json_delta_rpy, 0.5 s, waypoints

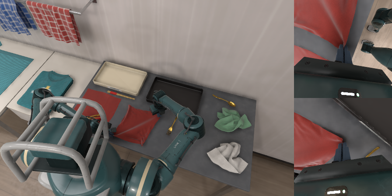R 521 -130 25, 1 -1 -100, 71 -71 1, 2. L 298 104 17, 26 -20 -94, -97 -3 -26, 2. Base. Camera -62 -287 1122, 52 21 -83, 34 -94 -3

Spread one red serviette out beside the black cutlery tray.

{"right": {"position": {"x": 0.9, "y": -0.5, "z": -6.1}, "rotation": {"roll": -0.1, "pitch": -0.1, "yaw": -0.2}, "grip": 0.00}, "left": {"position": {"x": 0.0, "y": 0.0, "z": -1.0}, "rotation": {"roll": 0.1, "pitch": 0.2, "yaw": -0.1}, "grip": 0.00}, "base": {"forward": -0.6, "left": 0.3, "turn_left": 0.0}}
